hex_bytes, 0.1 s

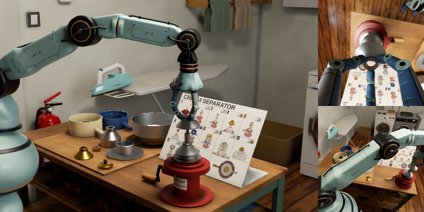R 97 425 1455, 0 100 0, -42 0 91, 29, tips 0 -22 146, 19 11 147, -21 12 146. Base. Camera 721, 0 26 97, 100 0 0

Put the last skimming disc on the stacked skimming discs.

8047FE807800800800E74800800800800800800800800800800800800
